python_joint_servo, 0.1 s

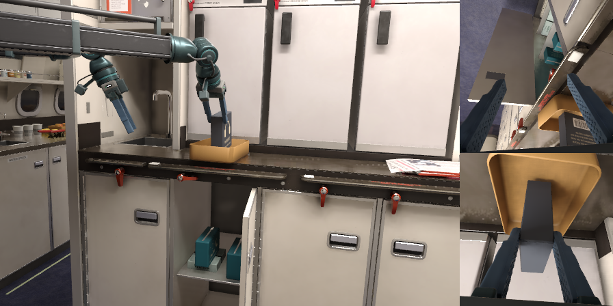R joints 2 139 196 28 -64 -51, 892 -96 551, 45 42 -79, -68 73 0, 40. L joints -21 46 70 0 -65 0, 627 -54 525, 39 -16 -91, 36 93 0, 80. Torso joints 912. Camera 330 -1076 628, 52 84 -16, 85 -53 4
right.servo_j([0.033, 0.139, 0.196, 0.497, -1.124, -0.899])
right.gripper.move(0.040)
left.servo_j([-0.370, 0.046, 0.070, 0.004, -1.133, -0.003])
left.gripper.move(0.080)
torso.move(0.912)

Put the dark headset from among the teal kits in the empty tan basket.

right.servo_j([0.016, 0.145, 0.203, 0.442, -1.151, -0.862])
right.gripper.move(0.036)
